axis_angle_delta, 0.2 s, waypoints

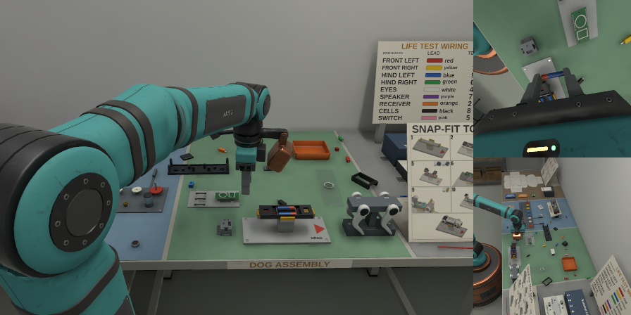R 531 -57 116, 0 1 -100, 98 17 0, 43. Camera -208 -238 616, 84 24 -48, 27 -96 0

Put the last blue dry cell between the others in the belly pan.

position: -0.3 -2.2 0.0; rotation: -0.01 0.00 -1.00 20.5; gripper: 4.0
